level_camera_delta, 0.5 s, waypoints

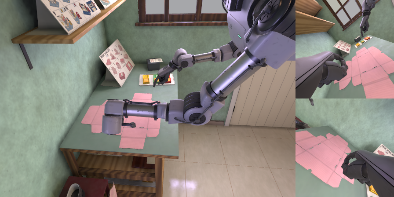R 81 671 1087, 0 100 -1, -100 0 8, 0, tips 32 78 95, 26 110 121, 5 40 64, -11 38 58, -27 36 54. L -165 650 706, -5 94 34, 14 34 -93, 0, tips 33 -78 95, 26 -110 121, 5 -40 64, -11 -38 59, -27 -36 54. Base. Camera 1653, -2 58 81, 100 4 0

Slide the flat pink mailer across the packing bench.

R492485517489460503500t500500500i500500500m500500500r500500500l500500500 L500500501500500500500t500500500i500500500m500500500r501501500l500500500
